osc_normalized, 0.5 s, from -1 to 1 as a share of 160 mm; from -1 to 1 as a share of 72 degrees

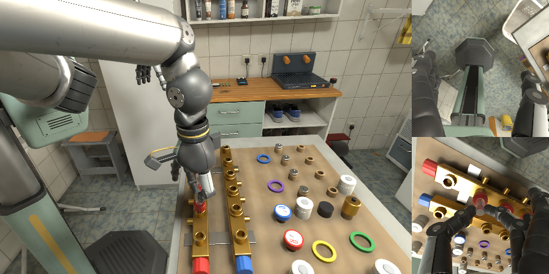R 184 -531 136, 0 0 -100, 25 97 0, 10, tips 0 -15 144, 23 78 145, 0 13 146, -23 78 145. L 408 -46 239, 0 0 -100, 0 -100 0, 126, tips 0 76 145, 23 -74 147, 0 -74 147, -23 -74 147. Base. Camera -35 -788 482, 60 61 -52, 70 -72 -4

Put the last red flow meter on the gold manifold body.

[-0.002, -0.001, -0.002, 0.004, 0.000, -0.818, 1.00, 0.000, 0.000, 0.000, 0.000, 0.000, 0.000, 0.000, 0.000, 0.000, 0.000, 0.000, 0.000, 0.000, 0.000, 0.000, 0.000, 0.000, 0.000, -1.00, 0.000, 0.000, 0.000, 0.000, 0.000, 0.000, 0.000, 0.000, 0.000, 0.000, 0.000, 0.000, 0.000, 0.000, 0.000]
